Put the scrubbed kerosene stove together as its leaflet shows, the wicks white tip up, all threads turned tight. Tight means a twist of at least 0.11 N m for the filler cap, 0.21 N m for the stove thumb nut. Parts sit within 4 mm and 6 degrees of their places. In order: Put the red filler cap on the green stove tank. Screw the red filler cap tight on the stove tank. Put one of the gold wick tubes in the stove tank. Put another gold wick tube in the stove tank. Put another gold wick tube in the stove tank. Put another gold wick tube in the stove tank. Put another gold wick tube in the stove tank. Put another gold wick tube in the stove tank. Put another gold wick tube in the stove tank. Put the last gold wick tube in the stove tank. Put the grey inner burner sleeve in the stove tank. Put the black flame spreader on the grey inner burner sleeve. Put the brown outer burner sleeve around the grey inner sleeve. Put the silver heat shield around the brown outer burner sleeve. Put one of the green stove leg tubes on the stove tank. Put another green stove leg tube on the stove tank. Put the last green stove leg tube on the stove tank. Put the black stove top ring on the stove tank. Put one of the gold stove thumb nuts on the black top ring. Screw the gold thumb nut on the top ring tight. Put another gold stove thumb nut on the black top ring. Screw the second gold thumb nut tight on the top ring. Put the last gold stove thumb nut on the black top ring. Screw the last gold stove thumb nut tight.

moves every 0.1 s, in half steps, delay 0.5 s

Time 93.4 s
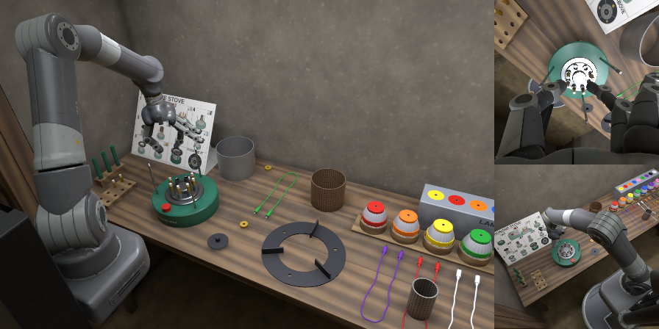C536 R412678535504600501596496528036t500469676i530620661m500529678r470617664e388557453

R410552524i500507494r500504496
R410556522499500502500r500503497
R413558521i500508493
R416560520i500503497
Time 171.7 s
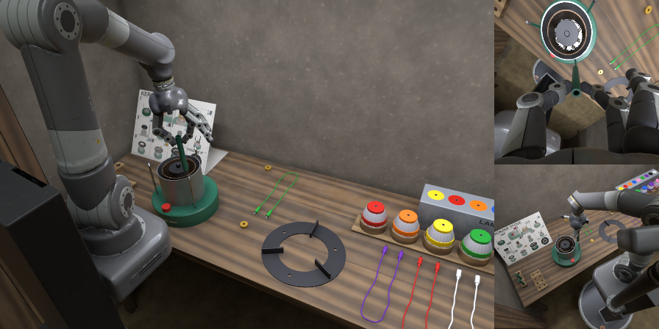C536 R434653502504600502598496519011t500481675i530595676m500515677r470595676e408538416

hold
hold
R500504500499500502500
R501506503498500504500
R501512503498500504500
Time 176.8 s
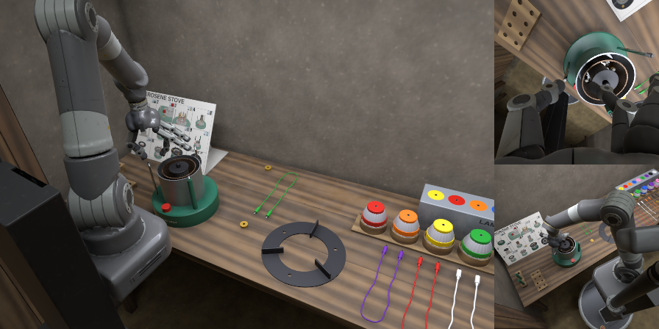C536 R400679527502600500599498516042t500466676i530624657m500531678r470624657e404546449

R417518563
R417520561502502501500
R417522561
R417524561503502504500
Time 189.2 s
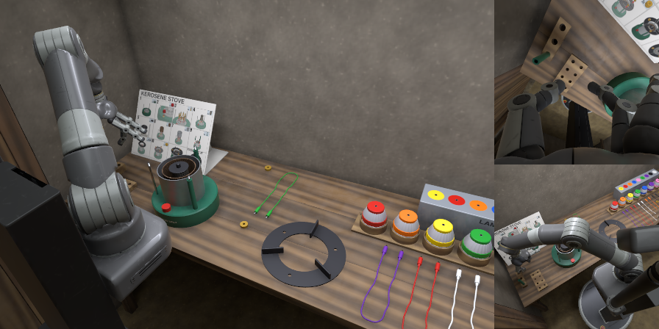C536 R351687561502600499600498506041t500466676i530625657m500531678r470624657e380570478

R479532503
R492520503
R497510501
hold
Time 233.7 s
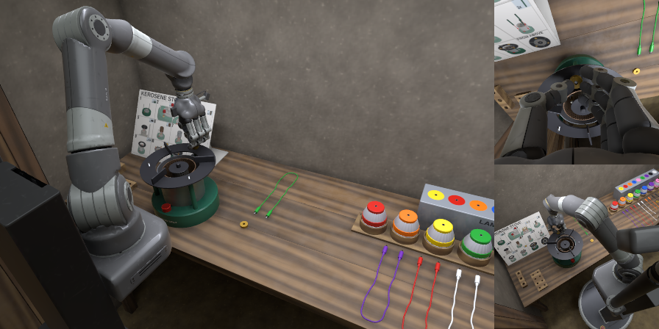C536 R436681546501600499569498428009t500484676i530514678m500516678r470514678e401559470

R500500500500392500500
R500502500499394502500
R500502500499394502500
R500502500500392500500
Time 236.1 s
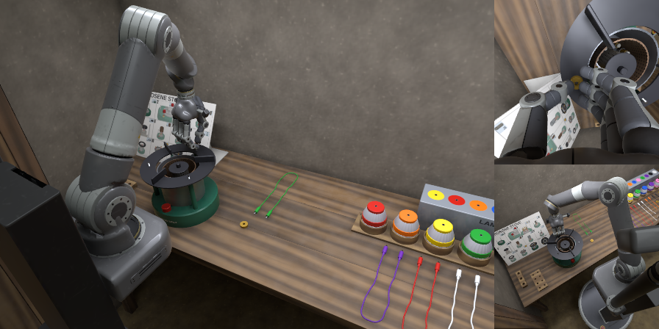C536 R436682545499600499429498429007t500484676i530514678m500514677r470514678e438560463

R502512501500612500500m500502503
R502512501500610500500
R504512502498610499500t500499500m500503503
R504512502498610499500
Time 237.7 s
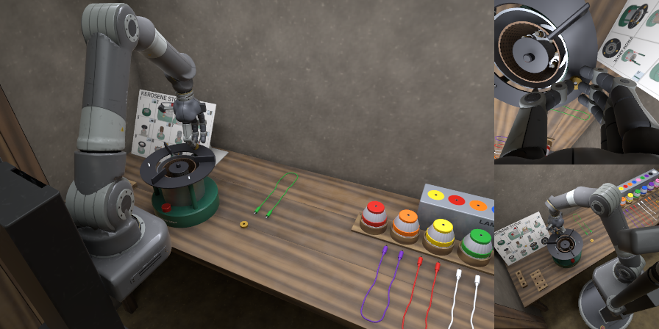C536 R436682546500600503512497599006t500483676i530514678m500513677r470514678e418556465

R501514498499612502500
R501514498499612502500
R501514498497610501500m500511504
R499514497499610502500
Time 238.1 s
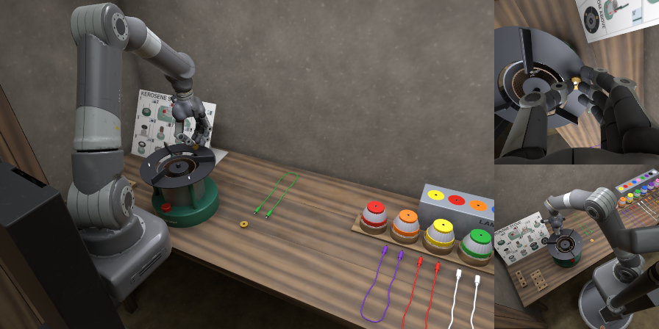C536 R436682546502600502587498550005t500484676i530514678m500512678r470514678e412557467

R499514497500610500500m500512504
R499514497500610500500
R498514499500612500500
R498512499499612502500m500512505
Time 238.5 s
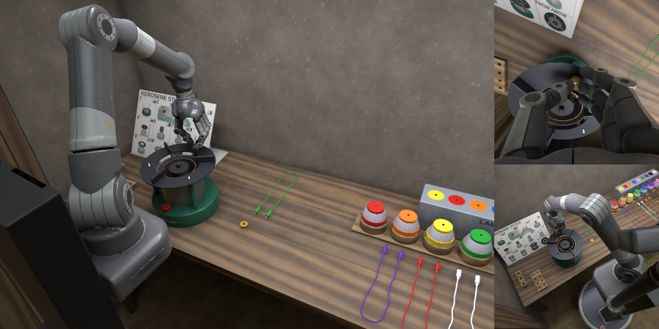C536 R437682546502600500595498470005t500484676i530514678m500512677r470514678e403559470

R500512500499602502500
R500504500500564500500
R498496499500516500500
R497496496500460500500
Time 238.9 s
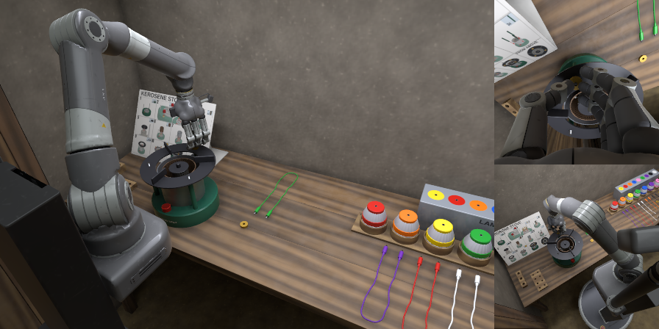C536 R437682546501600499543498410007t500484676i530514678m500514677r470514678e396562473

R501496498502416501500m500499499
R502498501502396501500m500492497
R502500501500394500500m500491497
R498500499500392500500m500494498
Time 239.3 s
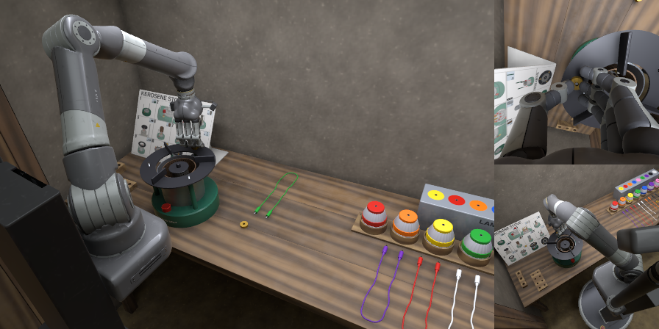C536 R437682546500600498477498403008t500484676i530514678m500515678r470514678e389565475

R500500500500392500500
R500500500500394500500
R500500500502394501500
R500500500500392500500
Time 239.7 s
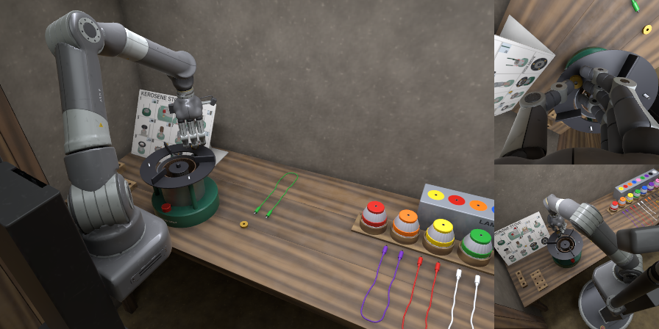C536 R436681545500600498519498402015t500484676i530514678m500522681r470514678e395562473

R502500501500392500500
R500502500500394500500
R500502500500394500500
R500500500500392500500
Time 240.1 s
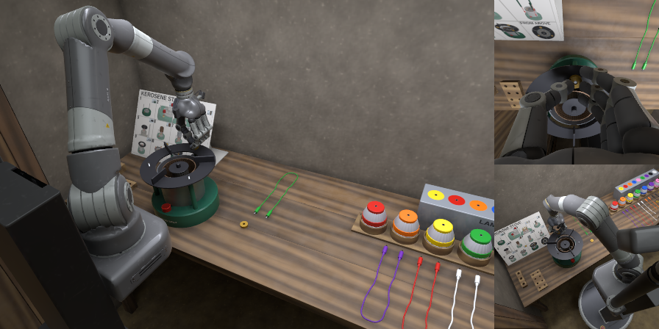C536 R437681545502600499590498456008t500484676i530514678m500515678r470515678e402559470

R501500498499392502500
R501502498499392502500
R500502500500394500500
R500500500500394500500
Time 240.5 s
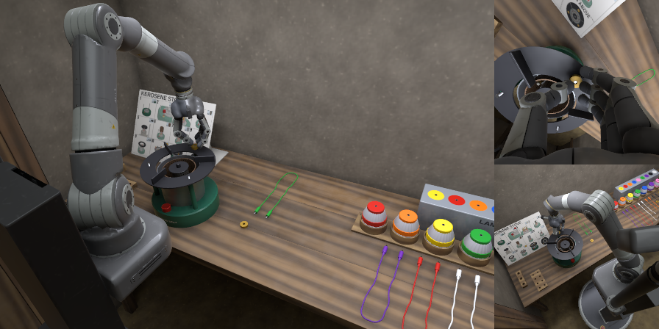C536 R437681546502600500597498525008t500484676i530514678m500515678r470515678e409557468

R500500500500392500500
R500502500500392500500
R500502500500392500500
R500500500500392500500
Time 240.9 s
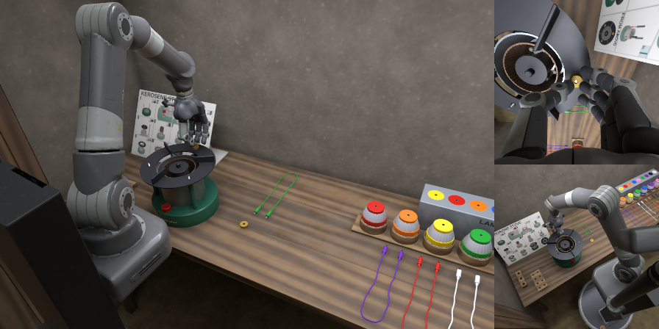C536 R437681546501600502537498593008t500484676i530514678m500515678r470515678e416556465

R500500500500394500500
R500502500500394500500
R500502500500392500500e522506500
R500500500500392500500
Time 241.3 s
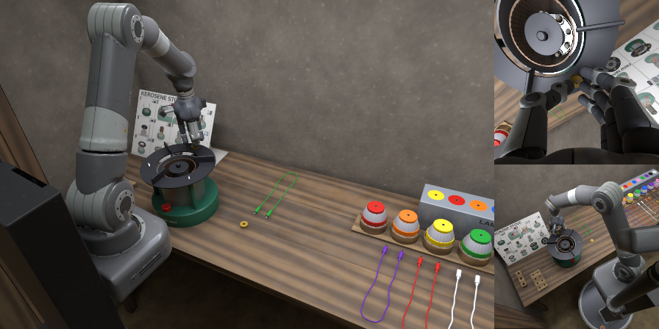C536 R436681546500600502458498591008t500484676i530514678m500515678r470515678e423556464

R500500500500394500500
R501500498500394500500
R501502498500400500500
R500510500500438500500
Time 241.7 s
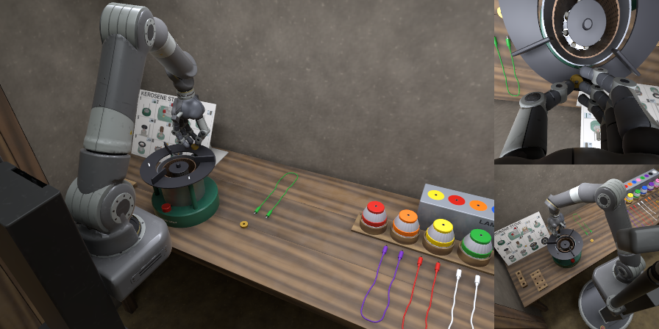C536 R436681546498600501409498541008t500484676i530514678m500515678r470515678e430557463

R500518500500478500500
R500514500
hold
R501512503
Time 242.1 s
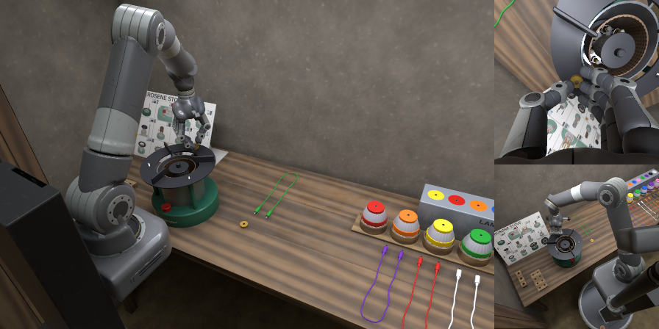C536 R436681546498600500408498461008t500484676i530514678m500515678r470515678e435559463

hold
R501512503500508500500
R501512503500546500500m500501502
R501512503501588498500
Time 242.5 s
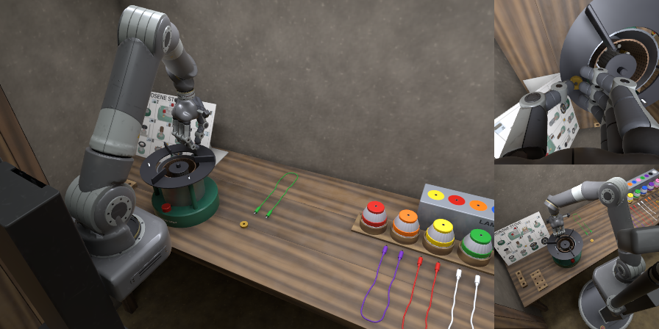C536 R436682545498600499430498429007t500484676i530514678m500514677r470515678e438560463

R501512503501608498500
R501512503500610500500m500501502
R504512502500610500500
R504512502498612499500
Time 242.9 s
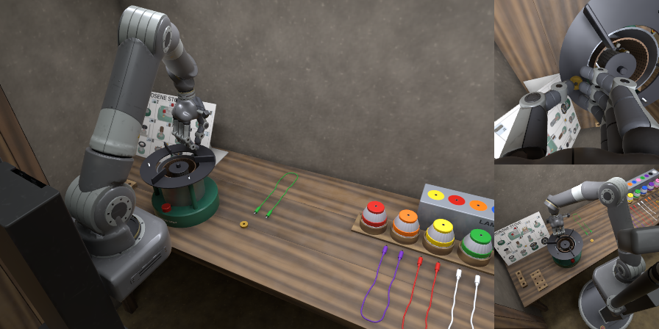C536 R436683545498600499428498431007t500484676i530514678m500514677r470514678e438560463

R504512502499612497500m500503503
R504512502499612497500
R504512500500610500500
R505512498500610500500m500504503
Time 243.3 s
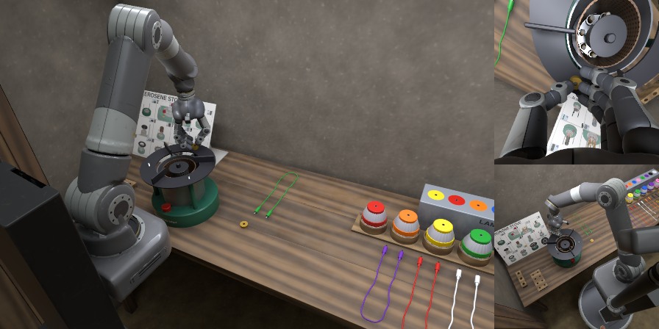C536 R436683545497600500400497495006t500484676i530514678m500513677r470514678e433559464

R505512498498610499500m500505503
R504514497498612499500m500505503
R504514497498612499500m500506503
R504514497497610501500
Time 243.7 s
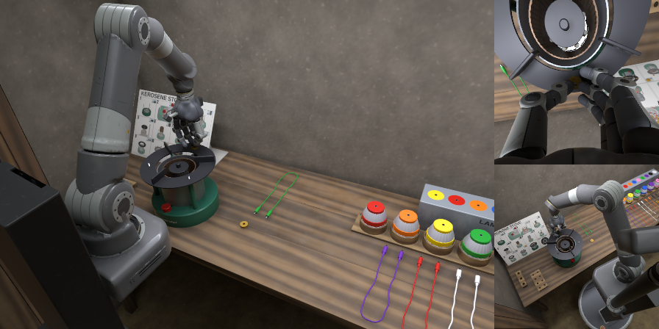C536 R436683546498600502436497577005t500484676i530514678m500512677r470514678e426557465

R504514497497610501500
R502514496498612499500m500507503e458508517
R502512496498610499500m500508504e458510517
R500512496497610501500e464510518
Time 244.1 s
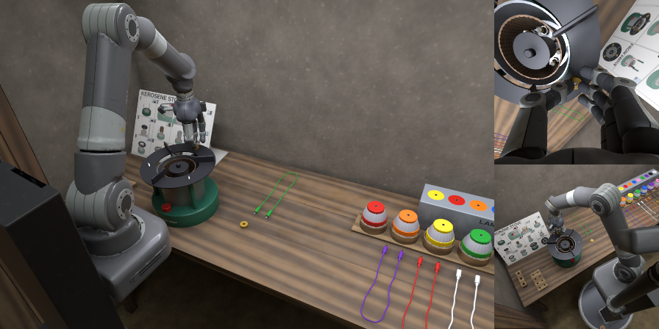C536 R436683546500600503513497599006t500484676i530514678m500513678r470514678e419556465

R502512496499612502500m500508504e467512517
R501514498499612502500m500508504
R499514497499610502500m500509504
R499514497499610502500m500510504
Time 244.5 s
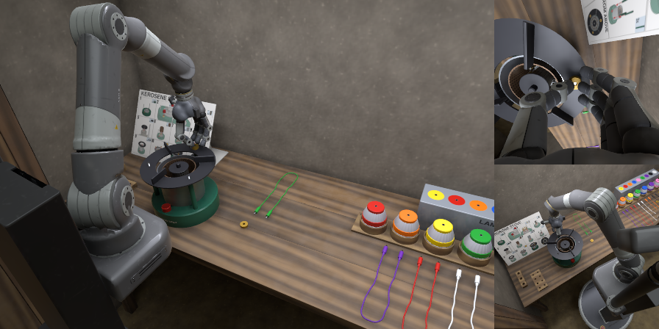C536 R436683546502600502581497558005t500484676i530514678m500512677r470514678e412557467

R498514499500612500500
R500514500500612500500m500510504
R498514499499612502500m500511504
R500514500499610502500
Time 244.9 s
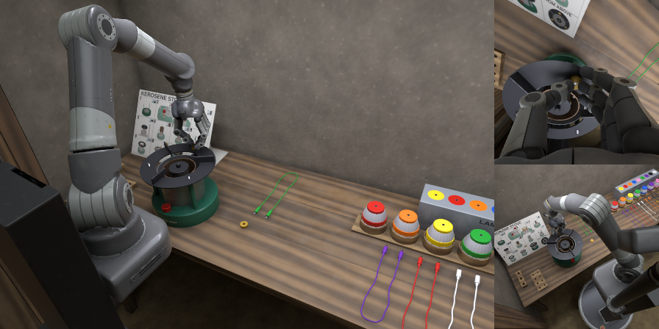C536 R437683546502600500598498480006t500484676i530514678m500513678r470514678e404558470

R500514500500610500500
R498512499500602500500
R498504499500564500500
R498496499500516500500
